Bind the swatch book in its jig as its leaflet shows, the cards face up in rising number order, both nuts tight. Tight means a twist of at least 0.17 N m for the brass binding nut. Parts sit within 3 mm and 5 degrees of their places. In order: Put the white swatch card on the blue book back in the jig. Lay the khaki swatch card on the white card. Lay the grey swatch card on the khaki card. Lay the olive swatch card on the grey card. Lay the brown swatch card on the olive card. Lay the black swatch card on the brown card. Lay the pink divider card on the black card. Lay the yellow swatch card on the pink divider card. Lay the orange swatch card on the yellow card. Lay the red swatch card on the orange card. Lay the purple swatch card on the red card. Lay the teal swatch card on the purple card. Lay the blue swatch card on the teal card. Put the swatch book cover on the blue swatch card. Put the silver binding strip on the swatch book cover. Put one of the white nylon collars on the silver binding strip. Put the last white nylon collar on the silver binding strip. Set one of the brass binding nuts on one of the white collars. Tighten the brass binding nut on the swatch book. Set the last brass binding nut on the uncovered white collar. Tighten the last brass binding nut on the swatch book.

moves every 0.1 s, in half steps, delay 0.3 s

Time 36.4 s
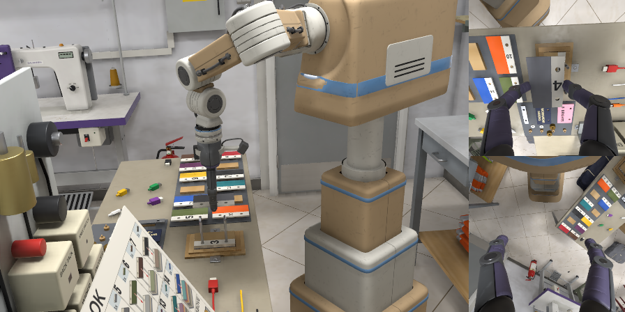C522 R540522623500600500421500439126t500426646i500574647e597481634 L482625497500600500504501400050t500533646i500467646e512527463

hold
hold
hold
hold
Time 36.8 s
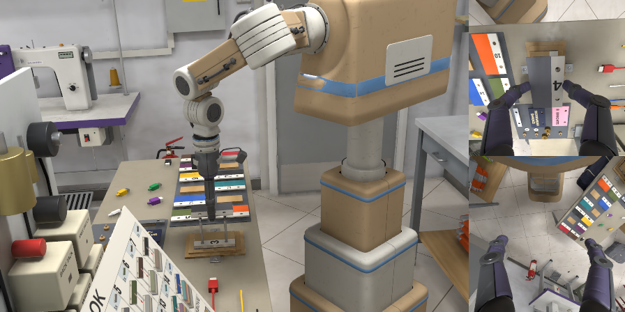C522 R539522623500600500421500439126t500426646i500574647e597481634 L481628494500600500504500400050t500533646i500467646e513528463

L501498502
L501500502498502501500
L503502501
L503504501
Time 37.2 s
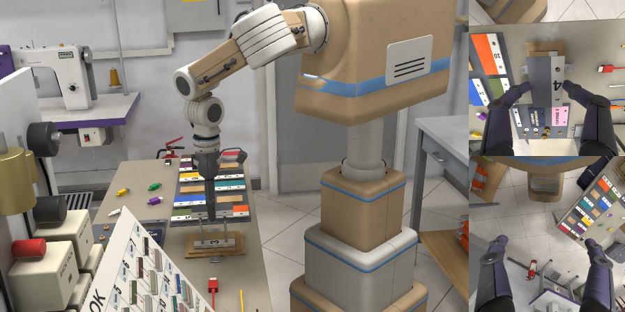C522 R540522623500600500421500439126t500426646i500574647e597481634 L481628493500600500504500400050t500533646i500467646e513528462

L503504501
L504506500
L504512500
L502518499
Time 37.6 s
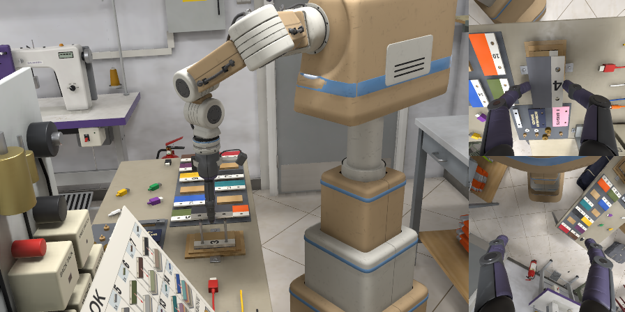C522 R540522623500600500421500439126t500426646i500574647e597481634 L481629494500600499503499400050t500533646i500467646e512528463

L503530501
L504542500
L502548499e485536502
L502546499e489536502
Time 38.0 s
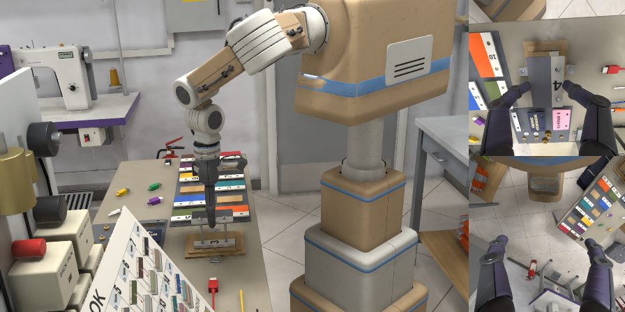C522 R540522623500600500421500439126t500426646i500574647e597481634 L481633494500600499503499400050t500533646i500467646e511530463

L503536501
L504524500
L504510500
hold
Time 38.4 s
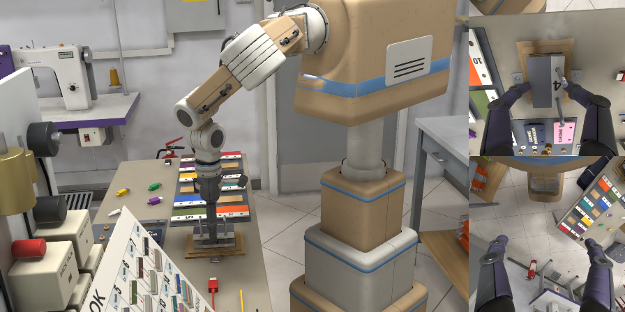C522 R540522623500600500421500439126t500426646i500574647e597481634 L481644494500600499503499400050t500533646i500467646e508537463

hold
Lt500487497i500519496
Lt500495499i500507499
L503496501t500501500i500499500
Lt500503500i500497500
Lt500504500i500496500
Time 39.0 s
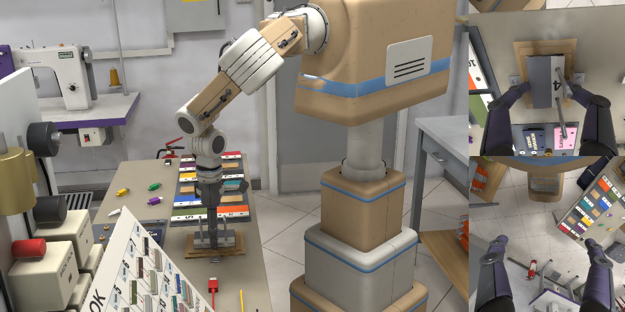C522 R540522623500600500421500439126t500426646i500574647e597481634 L481646494500600499503499400050t500534646i500467646e507539464

L502492499
L502476499i500498500
L503456501t500501500
L503430501
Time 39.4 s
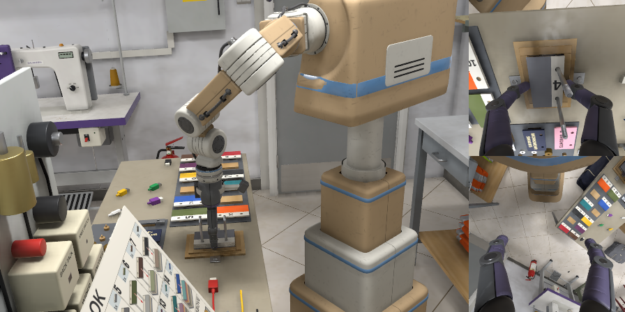C522 R540522623500600500421500439126t500426646i500574647e597481634 L481646494500600499503499400057t500537646i500463646e507539464

L500414507
L486426536e480474509
L468458568
L453494590
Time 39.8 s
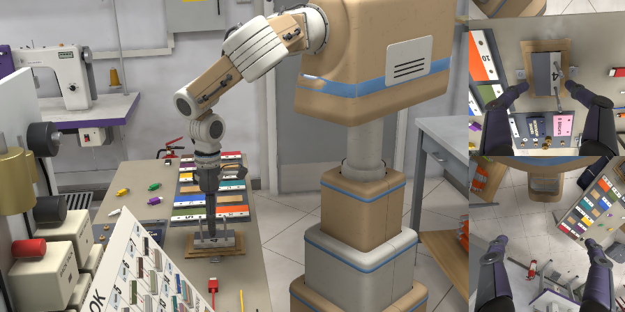C522 R540522623500600500421500439126t500426646i500574647e597481634 L481635494499600499503499400060t500538646i500462646e510533463

L449522599
L453538594502498499500
L459544584
L472544563
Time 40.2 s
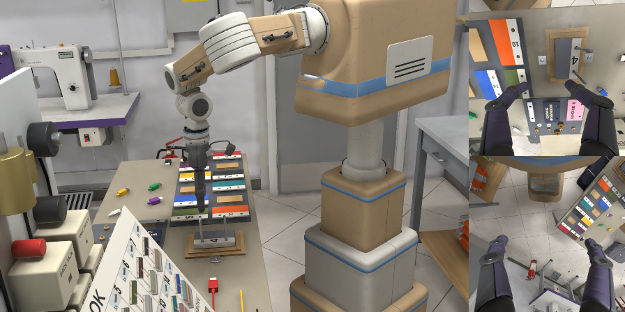C522 R540522623500600500421500439126t500426646i500574647e597481634 L473629509500600499503499400060t500539646i500462646e498531468

L481542543
L492530521
L496516509
L502506503
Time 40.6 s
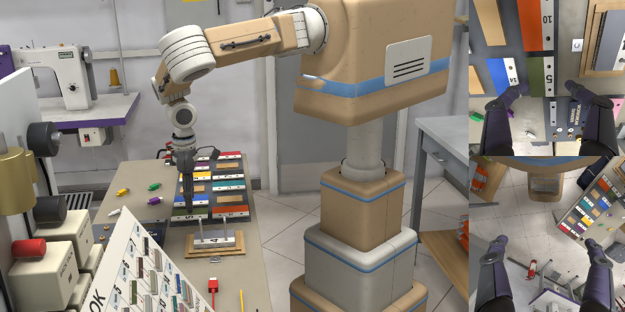C522 R539522623500600500421500439126t500426646i500574647e597481634 L464639525501600500504499400060t500539646i500462646e477537482

L503500501
hold
hold
hold
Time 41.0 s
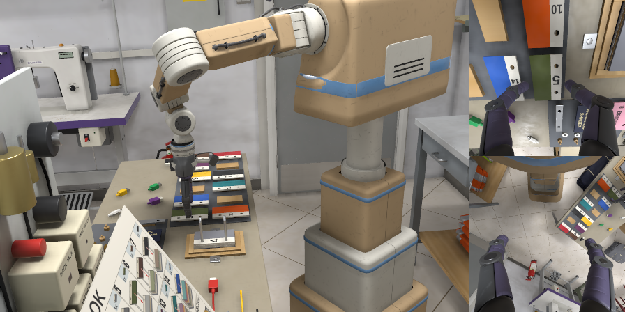C522 R540522623500600500421500439126t500426646i500574647e597481634 L463643527500600500504500400060t500539646i500462646e474539487

L503506501
L503516501
L503518498
L503516498
L503510498
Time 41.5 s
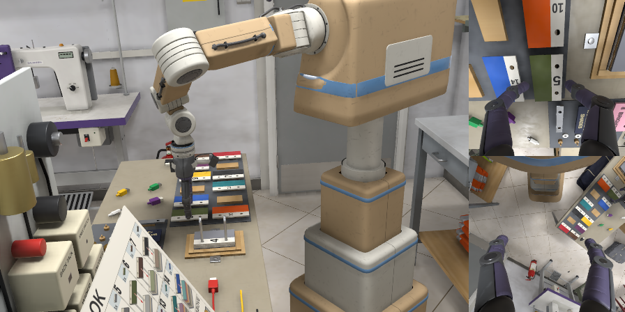C522 R540522623500600500421500439126t500426646i500574647e597481634 L463645527500600500504500400060t500539646i500462646e473539487

L503504501
hold
hold
hold
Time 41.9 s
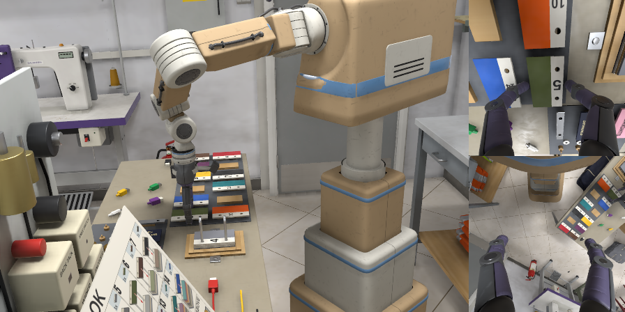C522 R540522623500600500421500439126t500426646i500574647e597481634 L463648527500600500504500400060t500539646i500462646e472540489

L503498498t500495500i500505500
hold
Lt500495500
Lt500499500i500501500
Lt500494499i500510498
L502494499t500487498i500520496
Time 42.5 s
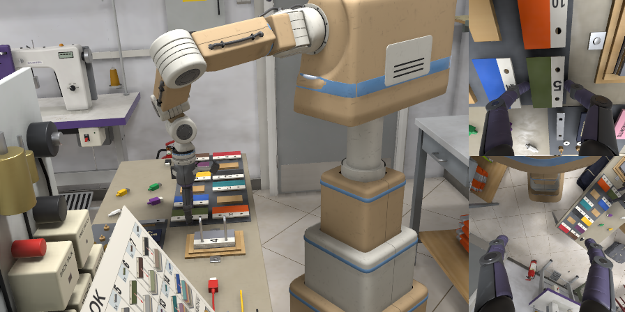C522 R540522623500600500421500439126t500426646i500574647e597481634 L463649527500600500504500400054t500535646i500465646e472540489

L503472501t500483496i500526493
L503444501i500524494
L505412497t500482495i500525493
L511394487e538486454
L528410453t500482496e562478440
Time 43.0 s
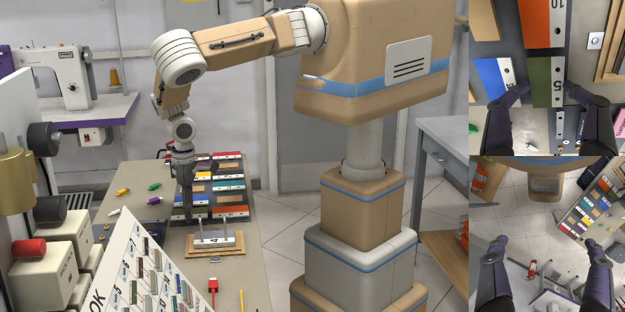C522 R539522623500600500421500439126t500426646i500574647e597481634 L463647527500600500504500400050t500534646i500467646e473540488

L547436417e585456432
L558468392e606448431
L562486385500502500500
L555500403
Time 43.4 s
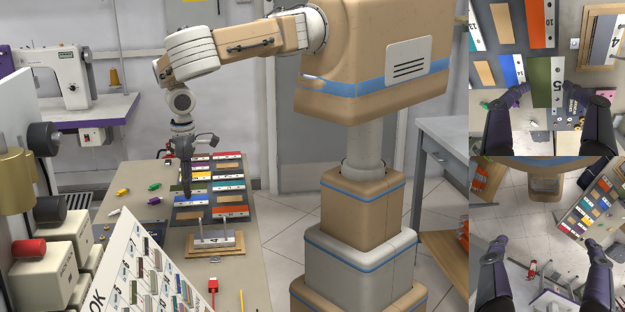C522 R540522623500600500421500439126t500426646i500574647e597481634 L466628523499600501504501400050t500533646i500467646e483535477

L544508421
L527516452
L515518478
L507510492
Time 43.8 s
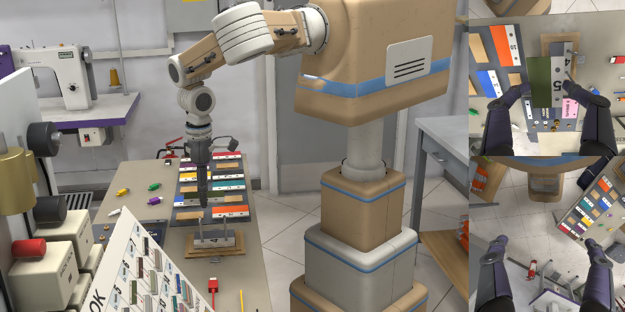C522 R540522623500600500421500439126t500426646i500574647e597481634 L477624500499600501503501400050t500533646i500467646e507526465

L503502498
hold
hold
hold
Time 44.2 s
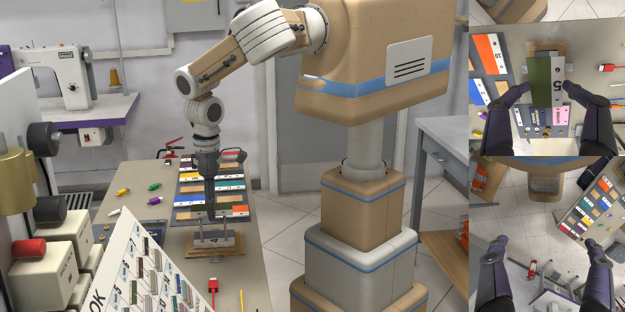C522 R539522623500600500421500439126t500426646i500574647e597481634 L481628494500600501503501400050t500533646i500467646e513526463

hold
L503498501498500501500
L503500501
L503502501
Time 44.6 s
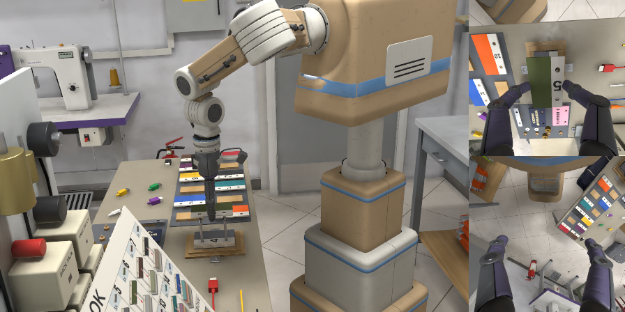C522 R540522623500600500421500439126t500426646i500574647e597481634 L481628494500600501503501400050t500533646i500467646e513526463

L502504499
L502504499
L503506501
L503510501e496518500
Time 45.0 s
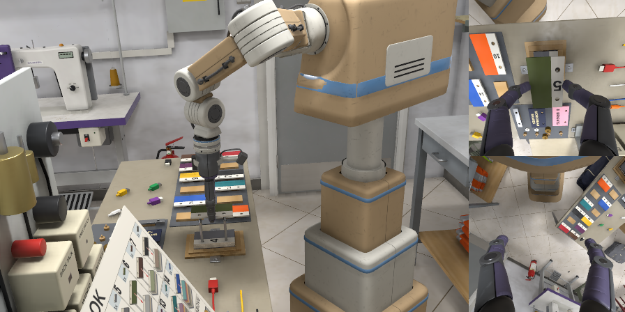C522 R540522623500600500421500439126t500426646i500574647e597481634 L481629494499600500503500400050t500533646i500467646e512527463

L503518501e493518500
L503530498498500501500e487520501
L502540499e485528502
L503544501500500500500
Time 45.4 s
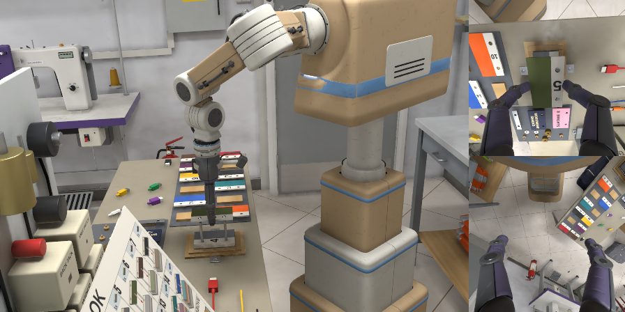C522 R540522623500600500421500439126t500426646i500574647e597481634 L481631494499600500503500400050t500533646i500467646e512528463

L503542501
L504532500
L504522500
L502510499
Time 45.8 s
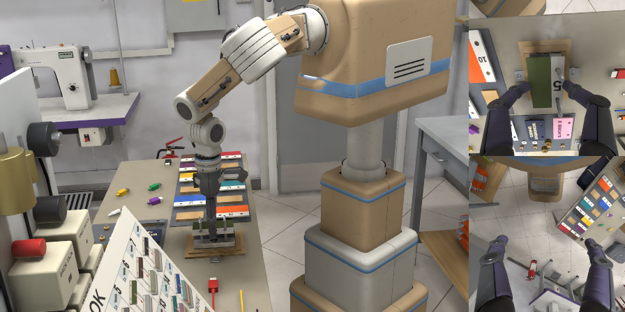C522 R540522623500600500421500439126t500426646i500574647e597481634 L481641494500600499503499400050t500533646i500467646e509534463

hold
hold
hold
Lt500491498i500513498
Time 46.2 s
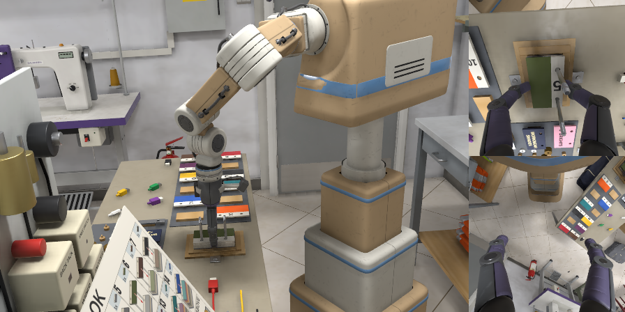C522 R540522623500600500421500439126t500426646i500574647e597481634 L481645494500600499503499400050t500533646i500467646e507537464

L503496501t500501500i500501500
Lt500502500i500498500
Lt500504500i500496500
L504496500
L504492500
L503472501t500502500
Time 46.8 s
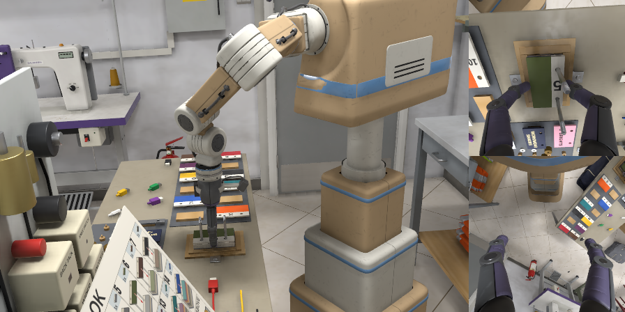C522 R540522623500600500421500439126t500426646i500574647e597481634 L481645494499600499503499400054t500536646i500465646e507537464

L503448501
L501420506i500499500e519456496
L499402522e513452499
L492426562e462474515
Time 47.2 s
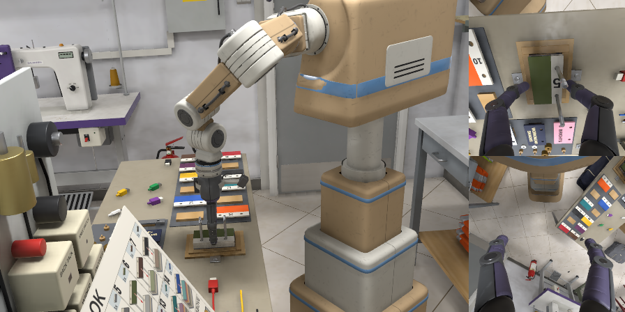C522 R540522623500600500421500439126t500426646i500574647e597481634 L481641494499600499503499400059t500538646i500462646e507535464

L484464604e406506534
L480492628
L480504632
L483508633
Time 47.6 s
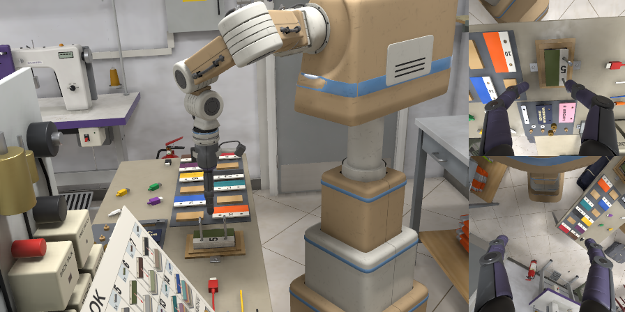C522 R540522623500600500421500439126t500426646i500574647e597481634 L480625503499600499503499400061t500539646i500462646e507527464

L483508630
L483506633
L483506630
L484508632502498499500e439522630
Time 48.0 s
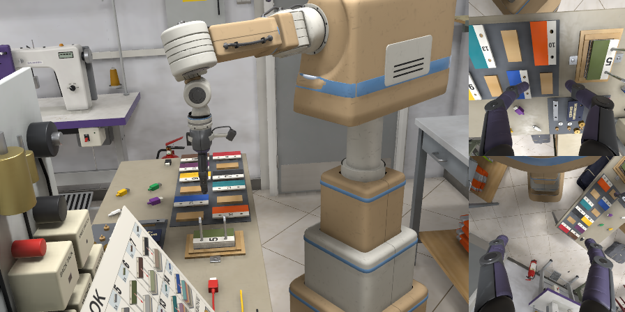C522 R539522623500600500421500439126t500426646i500574647e597481634 L475627531500600499503499400061t500539646i500462646e479534481

L484508635e453502638
L480506632e468484639
L482506631e483480633
L481504629e497490627
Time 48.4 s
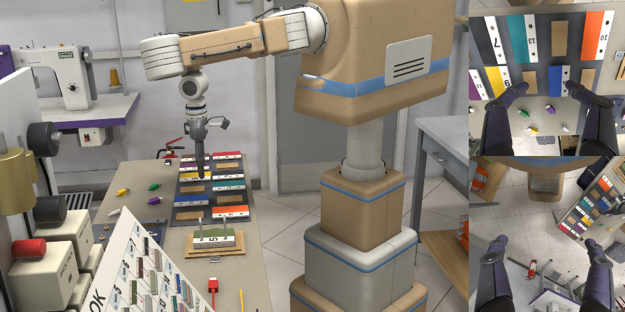C522 R539522623500600500421500439126t500426646i500574647e597480634 L470629559501600499504499400061t500539646i500462646e461543509

L482506628e510502624
L483508630e522506621
L484510627e535498623
L484516623e548506622
